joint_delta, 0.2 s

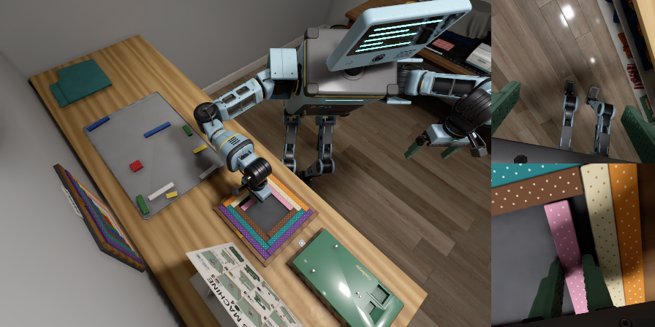R joints 105 62 -71 105 83 -95 90, 504 -352 25, 1 1 -100, -75 -67 -1, 21. L joints 156 37 -92 95 -61 105 -118, 478 182 295, 0 0 -100, 0 -100 0, 110. Torso joints 321. Base. Camera 925 -419 948, -53 3 -85, 2 100 3

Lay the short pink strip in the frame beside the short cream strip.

R500500500500500500500515 B500500500
